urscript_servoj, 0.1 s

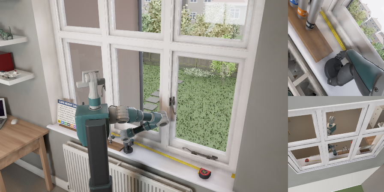R joints 45 65 -103 127 1 -75 107, 342 -227 21, -5 -6 -100, 95 -30 -3, 72, tips 16 5 125, 24 91 126, 5 92 125, -10 42 56, -22 42 51. Torso joints 810. Base. Camera -1384 -73 1233, 91 -16 -39, -17 -99 -1
servoj([0.7816, 1.1310, -1.7890, 2.2099, 0.0200, -1.3027, 1.8705])
rq_move(64)
set_thumb([0.016, 0.005, 0.125])
set_index([0.024, 0.091, 0.126])
set_middle([0.005, 0.092, 0.125])
set_ring([-0.010, 0.042, 0.056])
set_little([-0.022, 0.042, 0.051])
set_torso([0.810])
set_base([0.000, 0.000, 0.0000])

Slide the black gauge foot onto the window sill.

servoj([0.7734, 1.1243, -1.7880, 2.1987, 0.0125, -1.2993, 1.8766])
rq_move(104)
set_thumb([0.016, 0.036, 0.122])
set_index([0.022, 0.074, 0.126])
set_middle([0.006, 0.076, 0.124])
set_ring([-0.011, 0.042, 0.056])
set_little([-0.021, 0.041, 0.051])
